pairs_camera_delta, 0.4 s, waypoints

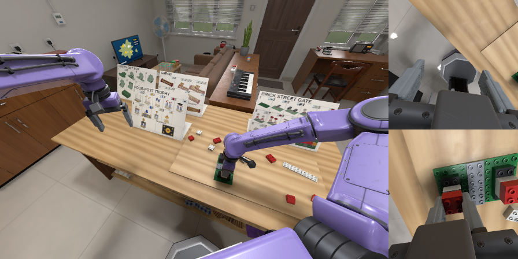R 155 205 641, 0 71 70, 30 -67 68, 31. L -300 -18 498, 0 71 70, 97 -18 18, 94. Base. Camera 672, 0 -71 -70

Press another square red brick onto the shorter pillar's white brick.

R: position x=+0 y=+7 z=+7 rotation rx=+0.1 ry=+0.0 rz=+0.0 grip=-10 | L: position x=+0 y=+0 z=+0 | base forward=+0 left=+0 turn_left=+0.0
